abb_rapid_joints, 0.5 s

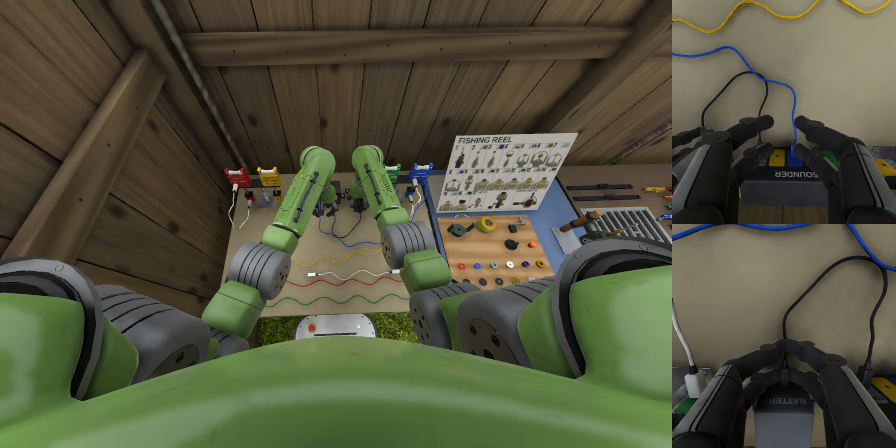R joints -10 12 43 32 36 -109 -48, 557 -115 40, -5 0 -100, -5 100 0, 0, tips 18 -3 147, 18 6 148, -18 11 145, -18 -11 145. L joints -21 -6 69 31 38 -114 -31, 509 30 102, 1 -1 -100, 1 100 -1, 22, tips 18 19 147, 18 -19 146, -18 -19 147, -18 19 147. Torso joints 790. Base. Camera 92 -3 816, 45 -2 -89, -4 -100 0
T_ROB_R: MoveAbsJ [-9.6,12.3,42.6,31.9,35.5,-109.0,-48.1], vmax, fine, tool0;
T_ROB_R: g_MoveTo 0.0;
T_ROB_R: Set_thumb [18.5,-2.7,146.7];
T_ROB_R: Set_index [18.4,6.1,147.7];
T_ROB_R: Set_middle [-18.4,11.0,145.4];
T_ROB_R: Set_ring [-18.4,-10.6,145.0];
T_ROB_L: MoveAbsJ [-21.3,-5.7,69.2,30.9,37.9,-114.4,-31.5], vmax, fine, tool0;
T_ROB_L: g_MoveTo 22.0;
T_ROB_L: Set_thumb [18.2,18.7,146.7];
T_ROB_L: Set_index [18.4,-19.3,146.3];
T_ROB_L: Set_middle [-18.4,-19.2,146.9];
T_ROB_L: Set_ring [-18.4,19.1,146.5];
Set_torso [789.8];
Set_base [0.0,0.0,0.0];

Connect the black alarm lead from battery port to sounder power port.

T_ROB_R: MoveAbsJ [-9.6,11.1,43.6,33.0,35.3,-108.6,-48.1], vmax, fine, tool0;
T_ROB_R: g_MoveTo 0.3;
T_ROB_R: Set_thumb [18.3,37.4,112.2];
T_ROB_R: Set_index [18.4,-46.4,93.6];
T_ROB_R: Set_middle [-18.4,-39.0,101.4];
T_ROB_R: Set_ring [-18.4,38.4,102.0];
T_ROB_L: g_MoveTo 22.2;
T_ROB_L: Set_thumb [18.2,18.8,146.7];
T_ROB_L: Set_index [18.4,-19.4,146.3];
T_ROB_L: Set_middle [-18.4,-19.5,146.9];
T_ROB_L: Set_ring [-18.4,19.6,146.5];
Set_base [0.5,0.0,0.0];
